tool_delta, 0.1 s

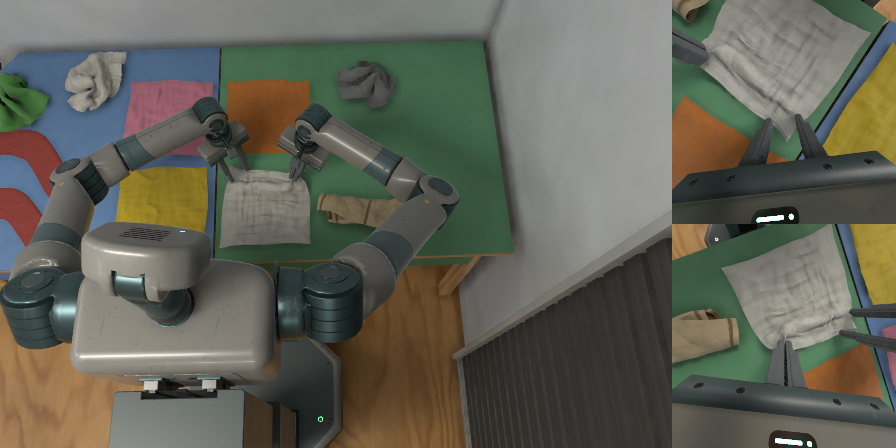R -103 1475 673, -23 97 -9, -84 -15 52, 2. L -268 1506 697, 12 98 -13, -75 0 -66, 42. Base. Camera 2357, 1 94 34, 100 -1 0

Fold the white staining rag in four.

R500500500500500500498 L497500510500500500500 B500500500
